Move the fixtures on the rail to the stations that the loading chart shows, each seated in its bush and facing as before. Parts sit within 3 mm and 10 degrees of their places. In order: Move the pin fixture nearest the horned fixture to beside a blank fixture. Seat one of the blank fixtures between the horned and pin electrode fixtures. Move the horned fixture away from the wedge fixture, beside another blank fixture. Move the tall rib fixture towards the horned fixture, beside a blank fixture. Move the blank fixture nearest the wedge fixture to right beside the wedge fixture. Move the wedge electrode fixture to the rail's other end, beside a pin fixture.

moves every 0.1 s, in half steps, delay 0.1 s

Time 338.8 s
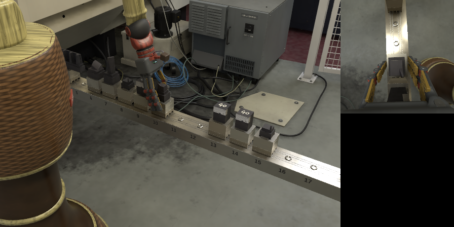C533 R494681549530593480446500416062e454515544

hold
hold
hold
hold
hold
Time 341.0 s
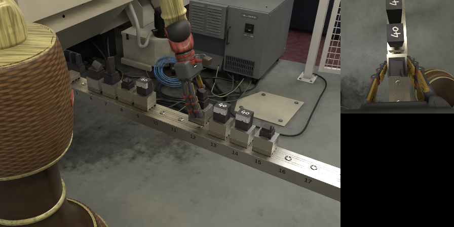C533 R527675527530593480446499416055e473513524

R498492499
hold
hold
R496500499
R495508497
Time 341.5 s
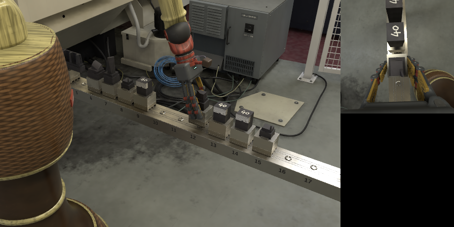C533 R528675527530593480446500416055e473513523

R495514497
R497512497
R498508499
R497504497
R498502499
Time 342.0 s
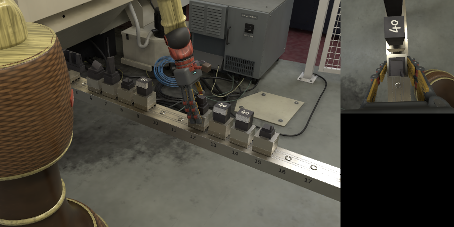C533 R527680527530593480446500416055e474518524

R497502497
R497502497
hold
hold
R497506497499500498511
hold
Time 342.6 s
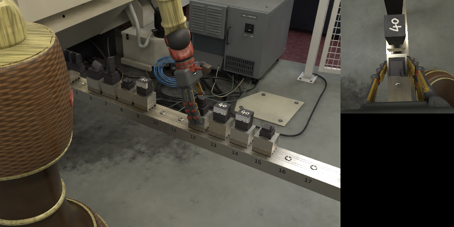C533 R528681527530593480446499416055e475518524

R497504497
hold
R497498497502500499500
hold
hold
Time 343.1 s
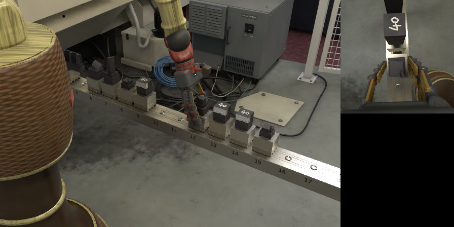C533 R528682527530593480446500416067e475519524

hold
hold
R499474498500500500521
R498448499
R496418501
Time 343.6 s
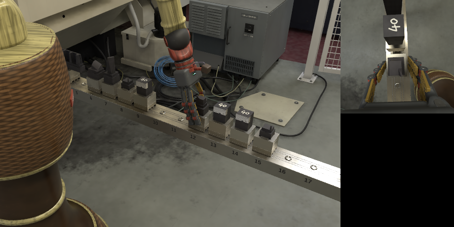C533 R528679527530593480446500416067e474518524

R488404503
R474400516
R448412530
R426434545
R414456555
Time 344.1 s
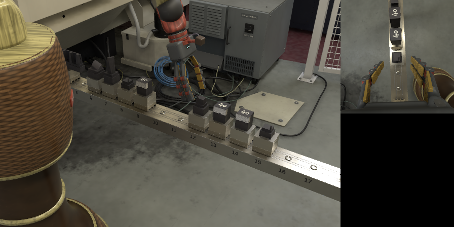C533 R518655533531593481446500416088e463494526

R406478557
R404492558
R403498560
R401498561
R403498560
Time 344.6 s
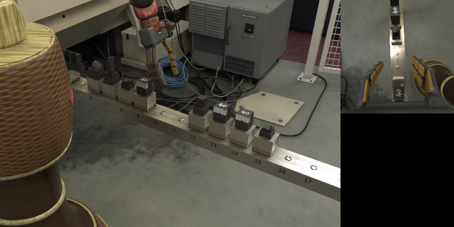C533 R494652549531593480446500416088e447489538

R403498558
R403498558
R403498560
R403500560
R403502560
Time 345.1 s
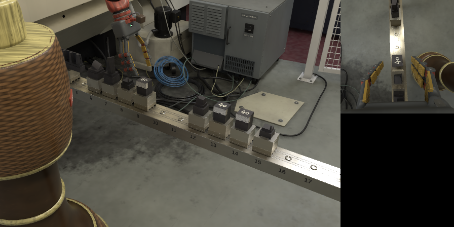C533 R469652564531593480446500416088e431489550

R403506560
R404514558
R415524552
R429532542
R450532529503500503500
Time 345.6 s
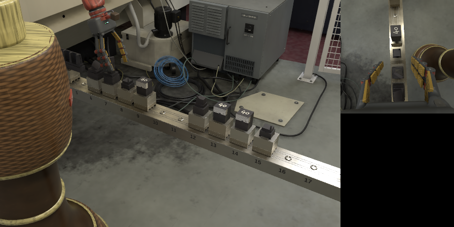C533 R447657578531593480446500416088e416493562

R470528517
R485516506
hold
hold
hold
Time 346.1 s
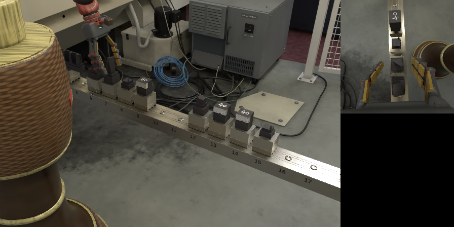C533 R443661581530594481446500416088e414497565

R498514501500500500488
R498532501
R496552499
R496558499
R498554499
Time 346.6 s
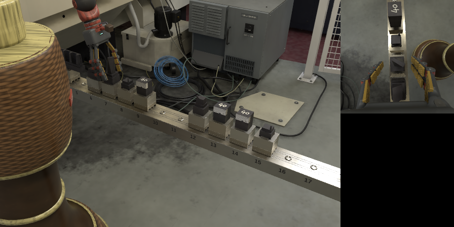C533 R443671581530593480445499416086e415506569

R499544498502498499481
R499532498
R498522499
R498510499
hold
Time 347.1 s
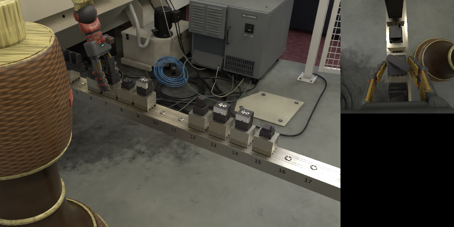C533 R443680582530593481446500416067e416514571

hold
R499496498500500500477
hold
hold
hold
hold
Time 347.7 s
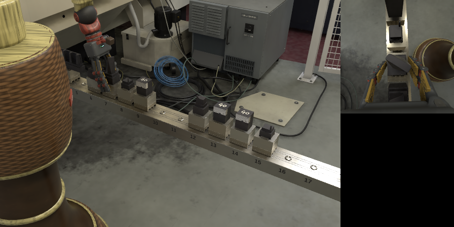C533 R443680582530594481446500416066e416514571

hold
hold
hold
hold
hold
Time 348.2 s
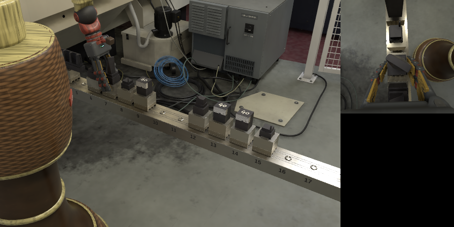C533 R443680582530594481446500416055e416514571

R499484498
R499470498
R499444498
R498424501
R498398501
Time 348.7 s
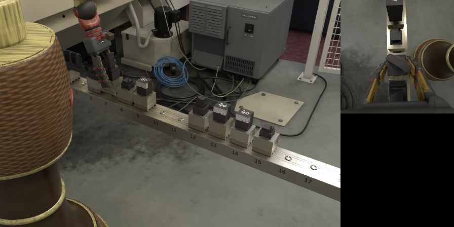C533 R443674581530594481446500416055e415509569

R499388498
R511386495
R525398484
R544420472
R563446458
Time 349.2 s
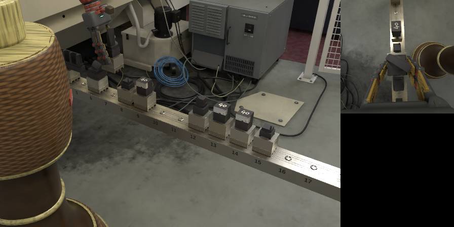C533 R448647579529594481446500416055e416484557

R578468448
R587478443
R590484438
R590488438
R590488438
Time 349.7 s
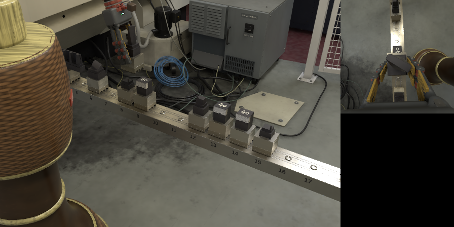C533 R468644565529594481446499416055e427481548

R589490440
R583500444
R577516450
R558542462
R536566475e551566510
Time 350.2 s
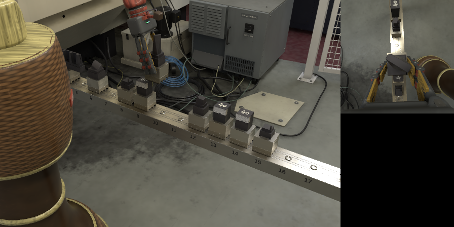C533 R491649550529594481446499416055e445486538

R515580487e545582524
R501580498
R496568499
R496552499
R496536501
